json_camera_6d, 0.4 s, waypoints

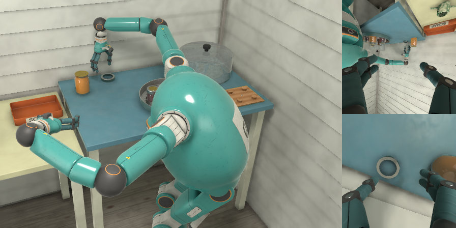R -372 -260 2108, -5 83 55, -59 42 -69, 89, tips 0 -54 146, 12 52 147, -12 52 147. L -394 14 1411, 18 -21 96, -98 -15 14, 91, tips 0 55 145, 12 -54 147, -12 -54 146. Base. Camera 1058, 5 -83 -55
{"right": {"position": [-0.372, -0.260, 2.108], "rotation": [0.808, 0.360, -0.466, -0.586, 0.421, -0.692], "gripper": 0.089, "thumb": [0.000, -0.054, 0.146], "index": [0.012, 0.052, 0.147], "middle": [-0.012, 0.052, 0.147]}, "left": {"position": [-0.394, 0.014, 1.411], "rotation": [-0.117, 0.965, 0.234, -0.977, -0.154, 0.145], "gripper": 0.091, "thumb": [0.000, 0.055, 0.145], "index": [0.012, -0.054, 0.147], "middle": [-0.012, -0.054, 0.146]}, "base": [0.000, 0.000, 0.000]}

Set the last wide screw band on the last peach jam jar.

{"right": {"position": [-0.369, -0.237, 2.131], "rotation": [0.847, 0.329, -0.417, -0.529, 0.444, -0.723], "gripper": 0.089, "thumb": [0.000, -0.054, 0.146], "index": [0.012, 0.053, 0.147], "middle": [-0.012, 0.053, 0.147]}, "left": {"position": [-0.395, 0.015, 1.411], "rotation": [-0.117, 0.965, 0.234, -0.977, -0.153, 0.145], "gripper": 0.092, "thumb": [0.000, 0.055, 0.145], "index": [0.012, -0.054, 0.147], "middle": [-0.012, -0.054, 0.146]}, "base": [0.000, 0.000, 0.000]}
